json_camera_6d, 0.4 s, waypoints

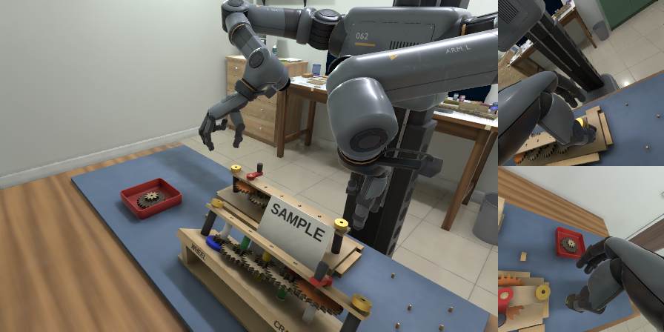R -68 -60 779, -3 89 46, -98 6 -19, 50, tips 17 14 123, 27 80 125, 6 80 124, -13 40 66. L 206 82 522, -3 89 45, -56 36 -75, 50, tips 16 -14 123, 27 -80 124, 6 -80 124, -13 -40 66. Camera 1260, 3 -89 -45
{"right": {"position": [-0.068, -0.060, 0.779], "rotation": [0.196, 0.455, -0.869, -0.980, 0.060, -0.190], "gripper": 0.050, "thumb": [0.017, 0.014, 0.123], "index": [0.027, 0.080, 0.125], "middle": [0.006, 0.080, 0.124], "ring": [-0.013, 0.040, 0.066]}, "left": {"position": [0.206, 0.082, 0.522], "rotation": [0.829, 0.272, -0.489, -0.559, 0.356, -0.749], "gripper": 0.050, "thumb": [0.016, -0.014, 0.123], "index": [0.027, -0.080, 0.124], "middle": [0.006, -0.080, 0.124], "ring": [-0.013, -0.040, 0.066]}}

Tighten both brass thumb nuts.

{"right": {"position": [-0.088, -0.079, 0.792], "rotation": [0.791, 0.294, -0.537, -0.611, 0.345, -0.712], "gripper": 0.049, "thumb": [0.018, 0.014, 0.123], "index": [0.026, 0.079, 0.125], "middle": [0.006, 0.080, 0.124], "ring": [-0.013, 0.040, 0.066]}, "left": {"position": [0.221, 0.082, 0.500], "rotation": [0.996, -0.014, 0.093, 0.089, 0.447, -0.890], "gripper": 0.050, "thumb": [0.016, -0.013, 0.123], "index": [0.026, -0.080, 0.124], "middle": [0.006, -0.081, 0.124], "ring": [-0.013, -0.040, 0.066]}}
